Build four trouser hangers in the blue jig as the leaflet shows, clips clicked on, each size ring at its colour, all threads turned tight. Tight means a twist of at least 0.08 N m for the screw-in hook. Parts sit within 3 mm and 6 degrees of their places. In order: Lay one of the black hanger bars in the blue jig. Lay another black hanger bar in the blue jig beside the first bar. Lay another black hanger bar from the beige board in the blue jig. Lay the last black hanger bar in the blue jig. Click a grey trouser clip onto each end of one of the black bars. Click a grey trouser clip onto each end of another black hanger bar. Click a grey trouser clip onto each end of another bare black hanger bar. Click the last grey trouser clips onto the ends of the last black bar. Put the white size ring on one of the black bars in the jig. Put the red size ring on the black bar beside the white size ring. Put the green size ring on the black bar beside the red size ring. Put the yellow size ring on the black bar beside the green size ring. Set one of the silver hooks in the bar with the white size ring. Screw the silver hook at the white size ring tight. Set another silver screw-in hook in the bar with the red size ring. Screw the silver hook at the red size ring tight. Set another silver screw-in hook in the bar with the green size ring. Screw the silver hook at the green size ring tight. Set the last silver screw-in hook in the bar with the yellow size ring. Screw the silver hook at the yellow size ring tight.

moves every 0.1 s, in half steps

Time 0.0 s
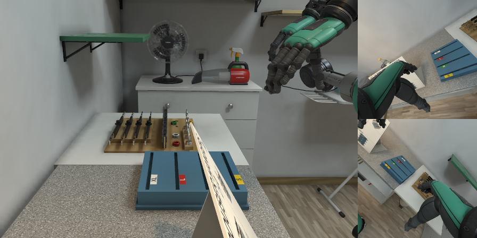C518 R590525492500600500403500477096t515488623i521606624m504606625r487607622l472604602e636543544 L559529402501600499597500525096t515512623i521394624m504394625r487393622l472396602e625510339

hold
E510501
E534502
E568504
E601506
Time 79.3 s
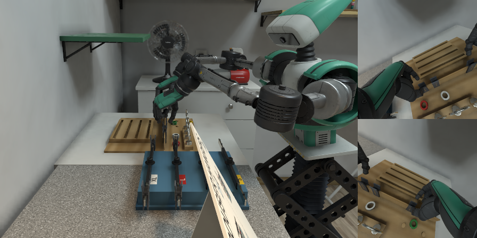C518 R487582551501597474400500497013t515527624i515567625m506543574r490540566l479540560e566542632 L488583505500597525600499503013t515473624i515433626m506457574r490460566l478461560e558546420

L500500502
L500500500
L502500502500502500500
hold
hold
L500500498
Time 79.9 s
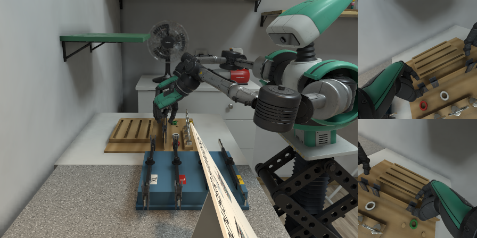C518 R487582551500597474400500497013t515527624i515567625m506543574r490540566l479540560e566542632 L488583506500597525600500502013t515473624i515433626m506457574r490460566l478461560e557546420

hold
R502500500
R502508500 L500508500
R502516500502500498500 L500518498
R500526500 L500526498
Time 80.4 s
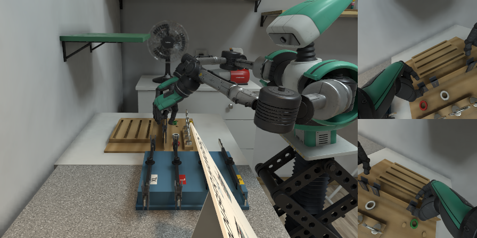C518 R488584551501597475400500497013t515527624i515567625m506543574r490540566l479540560e565542632 L488584505500597525600500502013t515473624i515433626m506457574r490460566l478461560e557547420

R500530500t500503500i500497500 L500530498t500497500i500503500
R500532500t499505500i500495500e500504500 L500534498t500495500i500505500
R502530500t499505500 L500530500t500495500i500506500
R502516498t500505500i501495500 L500518500t500495500i500506500
R502508500t500505500i500495500 Lt500496500i501506500
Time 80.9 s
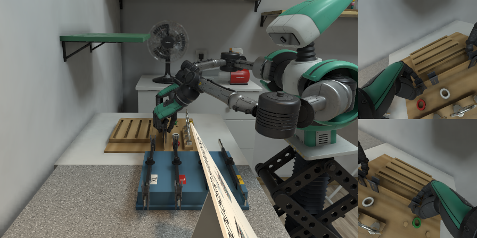C518 R488591551501597475400501497006t515532625i515562625m506543574r490540566l479540560e565544632 L488592505500597525600499502005t515468624i516439626m506457574r490460566l478461560e558550420

Rt500505500i500495500 Lt500496500i501506500
Rt500505500i500495500 Lt499500500i500504500
Rt500503499i500496499 Lt500495498i500506498
Rt501507497i502492497m500500498r500500498l500500498 Lt500491497i501509496m500500497r500500497l501499498
Rt501512495i502488495m500500497r500500497 Lt501487496i502511496
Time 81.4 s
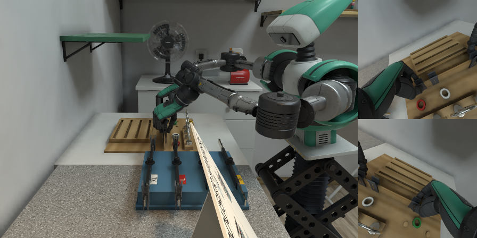C518 R488591551501597475400500497001t515535625i516559626m506543574r490540566l479540559e565544632 L487592505500597525600500502002t515466624i516443626m506457573r490460565l479461559e558550419

Ri502490496m500500497l501500497 Lm500500497r500500497l501500497
R500494498t501512496i501489496m500500497r500500497 L502496500t502487496i502511496m500500497r500500497l500500498
R500474498m500500497r500500497l501501498 L502474500m500500497r500500497l500500498
R500450500m500500497r500500497l500500498 L500450500m500500497r500500497l500500498
R502430500 L500428500
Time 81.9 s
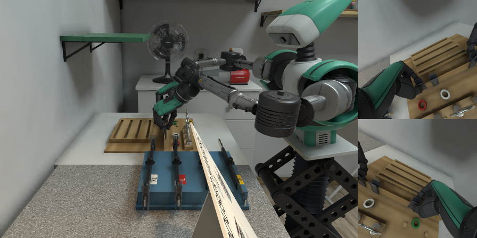C518 R487586551501597475400500497000t515536624i516558625m506543569r490540561l479540555e565542632 L487587505500597525600500503001t515465624i516443626m506456568r490460561l479460555e558548420

R502422498m500500497r500500497l500500498 L503422494t501489497m500500497r500499497l501499498e500466500
R506434487 L509426473e516470481
R512448470 L516438444m500500497r500499498l500499498e531476465
R521448443m500500497r500501498l500501498 L523440421e548484448
R527438422 L526442405t502488496m500499498r499499498l500499498e557488443
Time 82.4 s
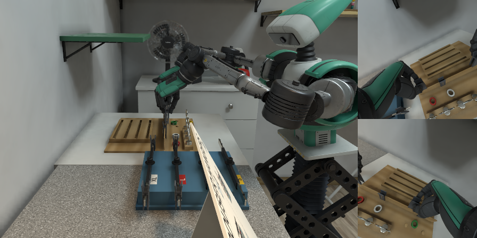C518 R490570545501597475400500497000t515536624i516558625m507544566r490540558l479540553e563537628 L490569496500597525600500503001t515466624i516443625m506456565r490459558l479459552e563542414

R533440408e464460453 L529448398e568492439
R536450403m500501498r499501499l500501499e463460444 L530460394e571498444
R539464399e461464438 L530470392m500500499r500498499l500500499e579500445
R539478397e461472434 L530482390
R532490414r500502499e470476442 L533492388
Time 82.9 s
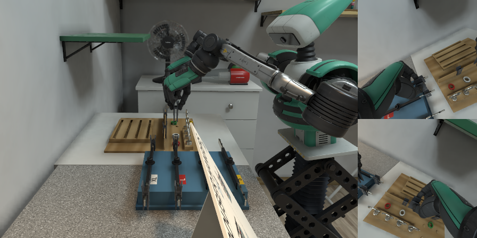C518 R499559520501597475400500497001t515536624i516558625m507545563r490541556l478542551e553527614 L498560468500597526600500502001t516465624i516443625m506455563r490457556l478458551e582541400

R522496435 L533496386
R517500452498500502500 L531500386
R519498453 L531500388
R523502439 L531502388500498500500
R529506420 L533506388
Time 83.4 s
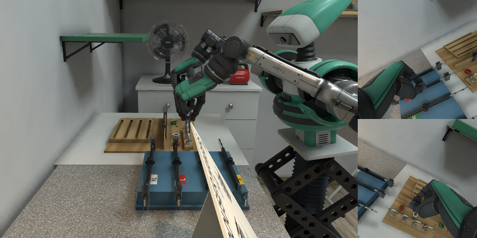C518 R505559505500597475400499497001t515536624i516558625m507545563r490543556l478542551e548524602 L506560439499596527600500503001t516465624i516443625m506455563r490457555l478458550e604544392

R534516405e478486421 L531514388
R537524397 L531522388500500498500
R537538399 L530532392
R535550407 L529544398
R529552422 L528552405
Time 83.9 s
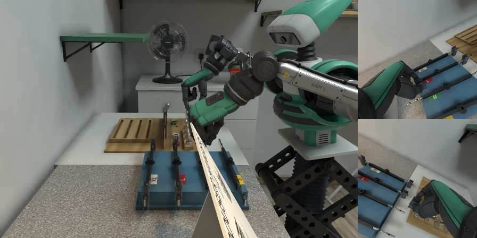C518 R514567480500597475400499497001t515536624i516558625m507545563r490543556l478542551e543524580 L514566411499596528600500503001t516465624i516443625m506455563r490457555l478458550e620544391

R523546439e495510440 L523552417e534506502
R515530464 L517536442e522508502
R507514485 L509518471
L504506491
R500500502
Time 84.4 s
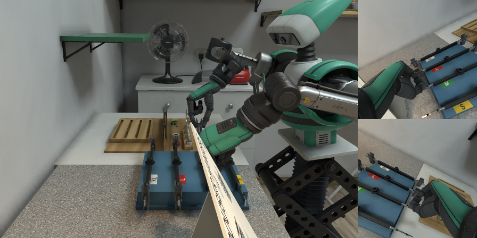C518 R517574471500597475400499497001t515536624i516558625m507545563r490543556l478542551e542526571 L518575398499596527600500503001t516465624i516443625m506455563r490457555l478458550e625545392

L500500500
hold
hold
R500510502502504502500 L500506500500498502500
R500520502501506504500 L498514500497498504500
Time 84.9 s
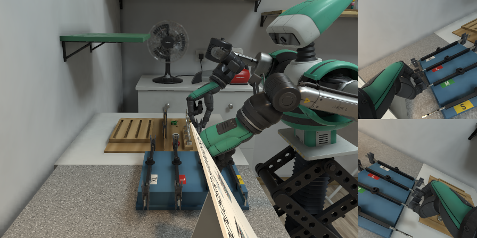C518 R517575472499597475400498498001t515536624i516558625m507545563r490543556l478542551e542526571 L518575397499596527600500504001t516465624i516443625m506455563r490457555l478458550e625545392

R502530502502506502500 L498526500
R502532500 L498530500500498502500
R500522500 L500522500
hold
hold
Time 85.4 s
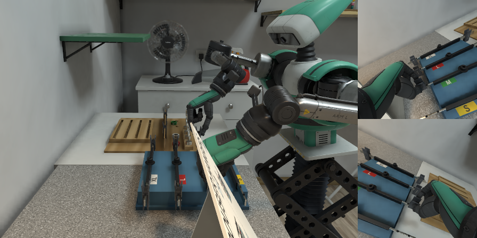C518 R517580472497597475400497501001t515536624i516558625m507545563r490543556l478542551e541528570 L517581397497596526600502505001t516465624i516443625m506455563r490457555l478458550e627545392

hold
hold
hold
R502514500t504521492i504480492m500500501r500500501l501499501 L500512500t503479492i504521491m500500501r500501501l500500501
R502526500502500502500t505533484i506468483m500500502r500500502 L500526500t505466483i507532482r500501502
R502534500t506539479i507463478m500500501r500500501 L500534500500500498500t506461479i509537478r500500501
